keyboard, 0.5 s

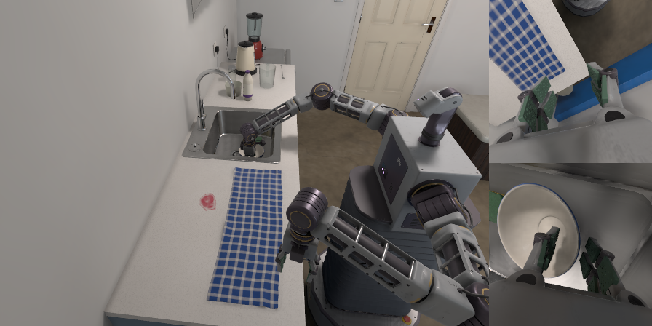R 31 1045 1312, 5 96 29, -15 29 -94, 49. L 139 722 437, 1 100 0, 93 -1 -37, 68. Camera 1844, 0 64 77, 100 0 0

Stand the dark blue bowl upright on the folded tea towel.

R> s1 x49
